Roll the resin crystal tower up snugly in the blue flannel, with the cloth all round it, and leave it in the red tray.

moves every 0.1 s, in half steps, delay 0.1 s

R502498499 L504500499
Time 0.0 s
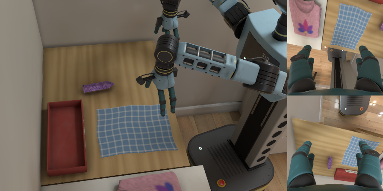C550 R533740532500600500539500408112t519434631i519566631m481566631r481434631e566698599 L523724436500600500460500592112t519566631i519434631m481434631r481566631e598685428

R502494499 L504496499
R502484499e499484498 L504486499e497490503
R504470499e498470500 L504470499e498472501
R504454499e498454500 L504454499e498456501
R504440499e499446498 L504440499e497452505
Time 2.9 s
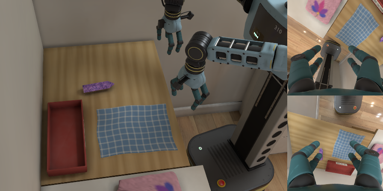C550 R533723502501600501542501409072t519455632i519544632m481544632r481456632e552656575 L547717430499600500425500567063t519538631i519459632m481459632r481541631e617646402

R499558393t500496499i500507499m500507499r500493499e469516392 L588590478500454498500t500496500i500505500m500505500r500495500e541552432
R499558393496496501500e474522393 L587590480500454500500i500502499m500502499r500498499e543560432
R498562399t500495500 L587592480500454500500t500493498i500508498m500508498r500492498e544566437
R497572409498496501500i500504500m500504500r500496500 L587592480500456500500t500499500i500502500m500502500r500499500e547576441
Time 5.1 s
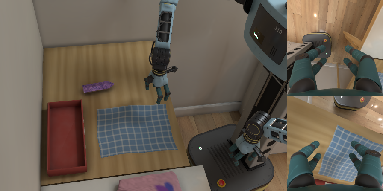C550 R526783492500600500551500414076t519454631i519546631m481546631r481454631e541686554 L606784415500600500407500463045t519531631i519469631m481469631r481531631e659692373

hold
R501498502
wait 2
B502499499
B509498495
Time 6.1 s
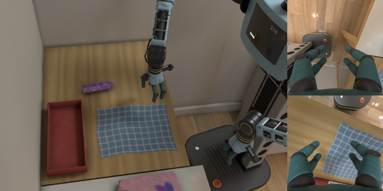C550 R517783495500600500548500412076t519454631i519546631m481546631r481454631e531686557 L594783415500600500406500466045t519531631i519469631m481469631r481531631e641692371

B550487471
B553486469
B553486469
B552486470
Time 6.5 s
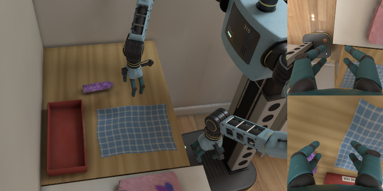C550 R497783502500600500541500409076t519454631i519546631m481546631r481454631e518686562 L568783417500600500404500473045t519531631i519469631m481469631r481531631e616692369

B548487472
B543489475
B536491479
B527493484
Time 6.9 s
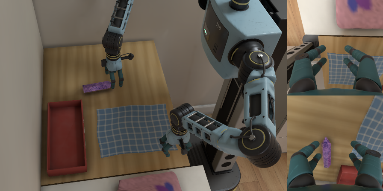C550 R476783512500600500534500406076t519454631i519546631m481546631r481454631e503685570 L539783421500600500402500482045t519531631i519469631m481469631r481531631e584692370

B517496490
B508498496
B509500499
B518500500
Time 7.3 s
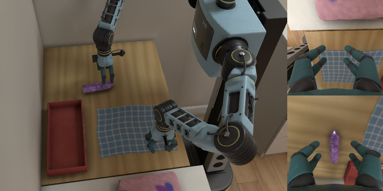C550 R468783517500600500530500405076t519454631i519546631m481546631r481454631e497685574 L528783424500600500401500485045t519531631i519469631m481469631r481531631e571692371

B527500500
B527500500
B519500500
hold
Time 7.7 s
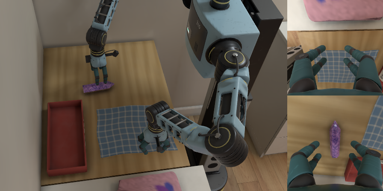C550 R458783515500600500530500405076t519454631i519546631m481546631r481454631e487686572 L519784422500600500401500485045t519531631i519469631m481469631r481531631e561692369

hold
hold
hold
hold
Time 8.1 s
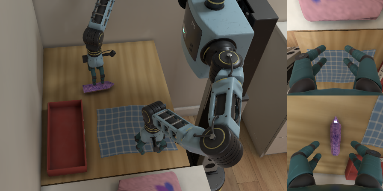C550 R458782515500600500530500405076t519454631i519546631m481546631r481454631e486685572 L519783422500600500401500485045t519531631i519469631m481469631r481531631e560692369

hold
hold
hold
hold
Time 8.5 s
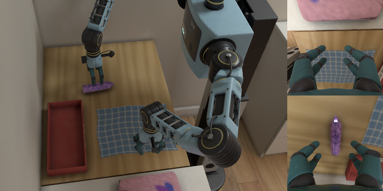C550 R457783515500600500530500405076t519454631i519546631m481546631r481454631e486685572 L517783422500600500401500485045t519531631i519469631m481469631r481531631e560692369

hold
hold
hold
R504518501e500520500 Le498498500
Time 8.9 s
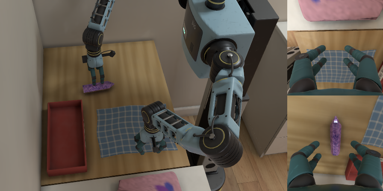C550 R457783515500600500530500405076t519454631i519546631m481546631r481454631e486685572 L518783422500600500401500485045t519531631i519469631m481469631r481531631e560692369

R508538502500502500500e500536498
R508550500e501544496
R506548499e501536494
R506534499e498524489
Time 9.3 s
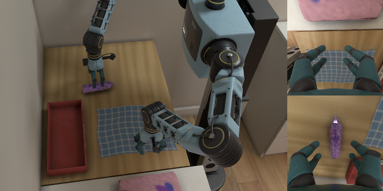C550 R458788515501600500530500405076t519454631i519546631m481546631r481454631e486690571 L518783422500600500401500485045t519531631i519469631m481469631r481531631e560692369

hold
hold
R501498502
hold
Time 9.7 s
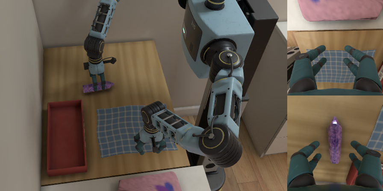C550 R458793514500600500530500404076t519454631i519546631m481546631r481454631e485693570 L518783422500600500401500485045t519531631i519469631m481469631r481531631e560692369

hold
hold
R500522502
R500544502
R501558502
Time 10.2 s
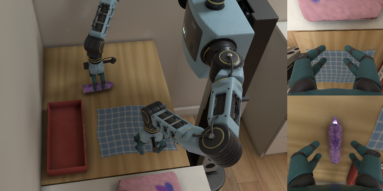C550 R458793515500600500530500404076t519454631i519546631m481546631r481454631e485694570 L518783422500600500401500485045t519531631i519469631m481469631r481531631e560692369

R501556502
R502538500
hold
hold
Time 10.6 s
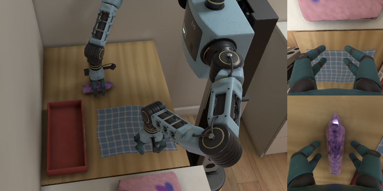C550 R458804515501600500530500404076t519454631i519546631m481546631r481454631e486700567 L518783422500600500401500485045t519531631i519469631m481469631r481531631e560692369

hold
R501498502t500505500i500495500m500495500r500505500
Rt500511500i500489500m500489500r500511500
Rt500511500i500489500m500489500r500511500
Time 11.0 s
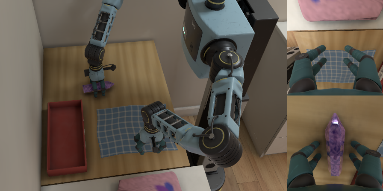C550 R458804515500600500530500404074t519455631i519545631m481545631r481455631e486700567 L518783422500600500401500485045t519531631i519469631m481469631r481531631e560692369

Rt500511500i500489500m500489500r500511500
Rt500512500i500488500m500488500r500512500
Rt500511500i500488500m500488500r500512500
R502498500t500504499i500493499m500493499r500507499
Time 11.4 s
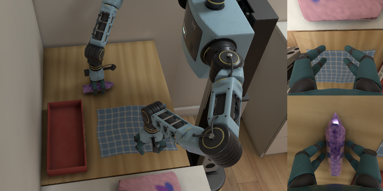C550 R458804515500600500530500404048t519468631i519533631m481533631r481467631e486700567 L518783422500600500401500485045t519531631i519469631m481469631r481531631e560692369

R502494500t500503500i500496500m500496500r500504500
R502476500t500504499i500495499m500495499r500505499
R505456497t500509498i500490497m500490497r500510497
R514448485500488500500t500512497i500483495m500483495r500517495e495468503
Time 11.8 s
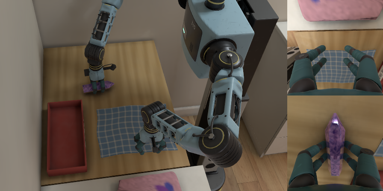C550 R458803515500600500530500404036t519474631i519527631m481526631r481474631e486700567 L518783422500600500401500485045t519531631i519469631m481469631r481531631e560692369

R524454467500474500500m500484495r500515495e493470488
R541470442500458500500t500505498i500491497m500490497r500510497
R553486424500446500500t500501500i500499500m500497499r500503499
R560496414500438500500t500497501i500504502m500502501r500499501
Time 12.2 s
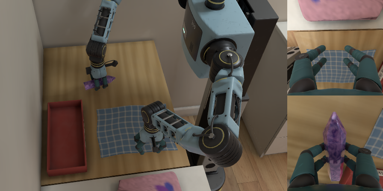C550 R461795509500600500542500409018t519482629i519517629m481518629r481482629e485694567 L518783422500600500401500485045t519531631i519469631m481469631r481531631e560692369

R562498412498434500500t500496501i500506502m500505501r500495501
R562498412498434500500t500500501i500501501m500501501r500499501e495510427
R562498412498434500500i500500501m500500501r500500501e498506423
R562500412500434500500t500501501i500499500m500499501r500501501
